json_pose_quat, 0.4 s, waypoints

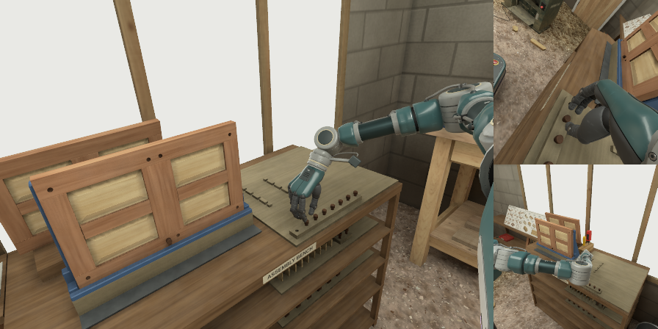R 445 -358 63, 0 0 -100, 34 94 0, 21, tips 15 29 124, 24 65 126, 6 65 125, -9 40 66, -21 39 60. Base. Camera 174 297 567, 53 -73 -43, -83 -55 -8
{"arm": {"position": [0.445, -0.358, 0.063], "rotation": [0.002, -0.172, -0.985, -0.001], "gripper": 0.021, "thumb": [0.015, 0.029, 0.124], "index": [0.024, 0.065, 0.126], "middle": [0.006, 0.065, 0.125], "ring": [-0.009, 0.040, 0.066], "little": [-0.021, 0.039, 0.060]}, "base": [0.000, 0.000, 0.000]}

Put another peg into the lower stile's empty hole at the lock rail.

{"arm": {"position": [0.444, -0.358, 0.044], "rotation": [-0.002, -0.173, -0.985, 0.000], "gripper": 0.020, "thumb": [0.015, 0.030, 0.124], "index": [0.024, 0.063, 0.126], "middle": [0.006, 0.063, 0.125]}}
